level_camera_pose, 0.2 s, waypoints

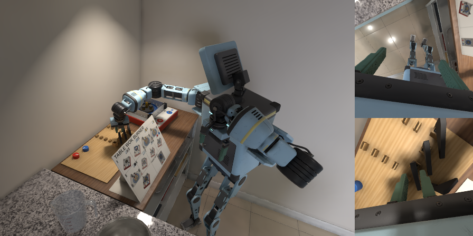R -304 827 1072, -12 96 27, 91 0 41, 25. L 195 538 624, 0 100 0, -55 0 83, 110. Base. Camera 1825, 5 54 84, 99 -10 0
R424707518488596527591500541025 L549634406500600500445500583110 B500500500

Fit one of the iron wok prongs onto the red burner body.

R424707518488596527591501541025
